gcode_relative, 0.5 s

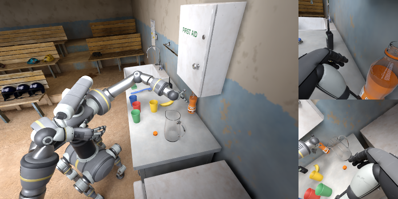R 474 -33 349, -39 85 -35, 91 29 -31, 81, tips 13 -10 103, 18 89 104, 3 90 105, -11 90 102, -24 88 86. L 678 638 166, 50 51 -70, 72 -69 0, 81, tips 13 10 103, 18 -89 104, 3 -89 105, -11 -90 102, -24 -88 86. Camera 993 -264 820, -49 66 -57, 83 56 -7

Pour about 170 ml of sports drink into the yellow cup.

T2 G91 G1 X3.9 Y3.9 Z-5.0
